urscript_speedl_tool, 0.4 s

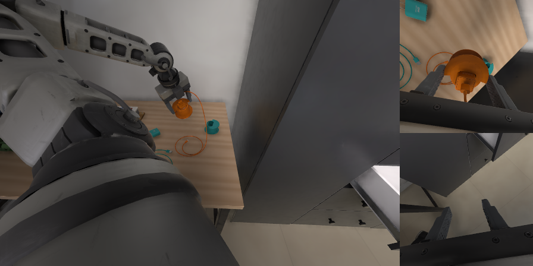R 429 352 -42, 26 85 46, 87 0 -49, 58. L -79 299 506, 16 93 34, 78 -33 53, 78. Base. Head 57 42. Camera 623, 0 67 74, 100 0 0

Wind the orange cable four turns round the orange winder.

speedl(in_tool([-0.005, 0.003, -0.004, -0.01, 0.00, 0.02]), a=5) # right
rq_move(122) # right
speedl(in_tool([-0.056, 0.079, 0.017, -0.04, -0.07, 0.15]), a=5) # left
rq_move(98) # left
set_base([0.000, 0.000, 0.144])
set_head([0.00, 0.00])
